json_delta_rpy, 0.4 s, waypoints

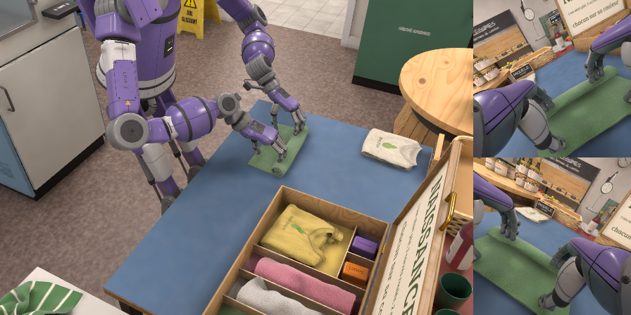R 431 -60 831, 16 17 -97, 98 9 18, 61, tips 15 9 124, 21 84 125, 4 85 125, -13 86 122. L 431 73 831, 16 -17 -97, -98 8 -18, 61, tips 15 -9 124, 21 -85 126, 4 -85 125, -13 -85 122. Base. Camera 787 -1004 1699, -33 67 -66, 89 45 0

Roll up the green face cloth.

{"right": {"position": {"x": 0.0, "y": 0.0, "z": -2.0}, "rotation": {"roll": -0.4, "pitch": 2.8, "yaw": -0.1}, "grip": 0.64, "thumb": {"thumb_x": 0.1, "thumb_y": -0.8, "thumb_z": 0.0}, "index": {"index_x": 0.0, "index_y": -0.2, "index_z": 0.0}, "middle": {"middle_x": 0.0, "middle_y": 0.5, "middle_z": 0.5}, "ring": {"ring_x": 0.0, "ring_y": 1.3, "ring_z": 0.0}}, "left": {"position": {"x": -1.8, "y": -0.9, "z": -2.0}, "rotation": {"roll": 0.2, "pitch": 2.5, "yaw": 0.0}, "thumb": {"thumb_x": 0.1, "thumb_y": 0.5, "thumb_z": 0.0}, "index": {"index_x": 0.0, "index_y": -0.3, "index_z": 0.0}, "middle": {"middle_x": 0.0, "middle_y": 0.1, "middle_z": 0.0}, "ring": {"ring_x": 0.0, "ring_y": -0.4, "ring_z": 0.0}}, "base": {"forward": 0.2, "left": -0.1, "turn_left": 0.0}}
